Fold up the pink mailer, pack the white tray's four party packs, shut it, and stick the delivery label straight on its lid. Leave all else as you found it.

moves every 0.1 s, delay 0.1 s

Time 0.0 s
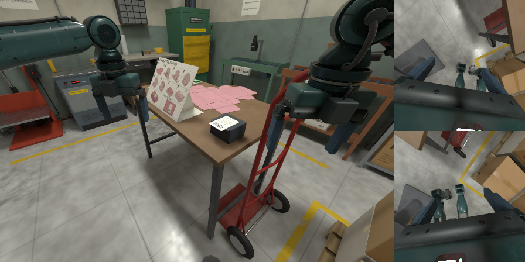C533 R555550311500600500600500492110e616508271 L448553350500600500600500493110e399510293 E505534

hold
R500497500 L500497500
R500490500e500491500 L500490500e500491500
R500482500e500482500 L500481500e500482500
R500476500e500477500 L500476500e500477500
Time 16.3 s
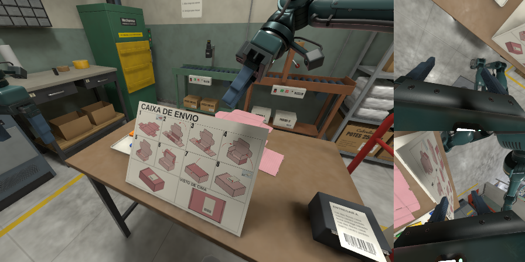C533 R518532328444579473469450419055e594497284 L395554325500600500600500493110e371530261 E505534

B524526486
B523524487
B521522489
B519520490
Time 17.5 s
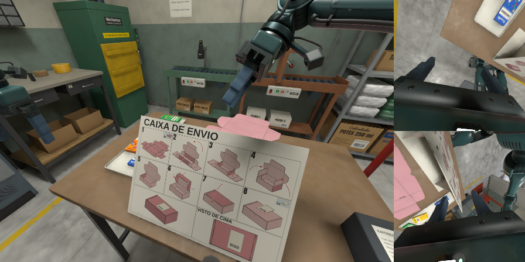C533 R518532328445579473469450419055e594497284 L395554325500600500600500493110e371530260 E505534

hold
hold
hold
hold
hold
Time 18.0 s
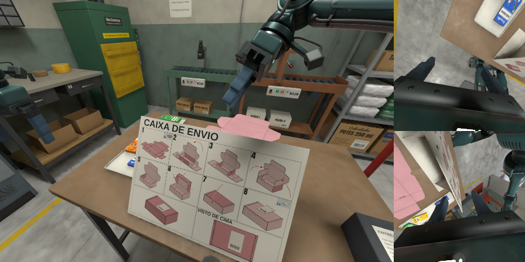C533 R518532328444578473469450419055e594497284 L395554325500600500600500493110e371530261 E505534

R495515500
R490531500
R488539500500499500500
R487537499500499500488
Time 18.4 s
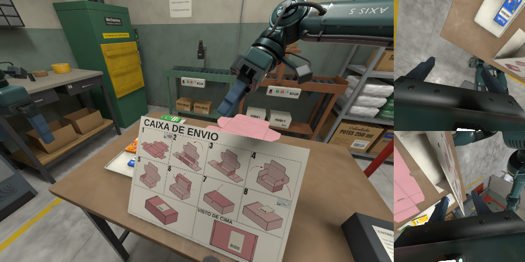C533 R515542328445579472470450419055e594501287 L395554325500600500600500493110e371530260 E505534

R483535495e496508508
R480533491e494505507
R482526491
R488518494
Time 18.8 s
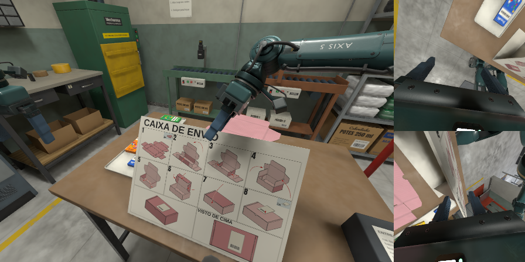C533 R508555325445579472470450419043e592503289 L395554325500600500600500493110e371530261 E505534

R494509497
hold
hold
R500500500501500500460
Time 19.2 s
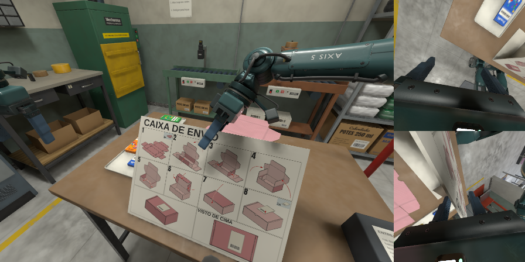C533 R506558324445579472470450419043e591505291 L395554325500600500600500493110e371530261 E505534

R500500500501500500460
R500500500500500500460
hold
hold
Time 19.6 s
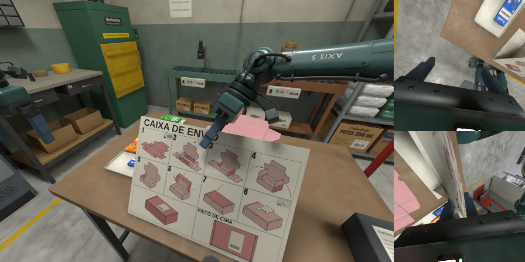C533 R506558324445579472470450419014e592505291 L395554325500600500600500493110e371530261 E505534

hold
hold
hold
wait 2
R500493500
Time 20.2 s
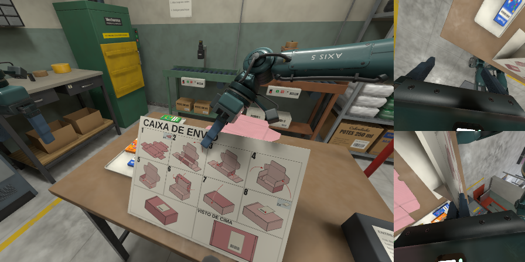C533 R506558324445579472470450419003e591505291 L395554325500600500600500493110e371530261 E505534

R500484500
R500473500
R502465500
R511459502e501487490
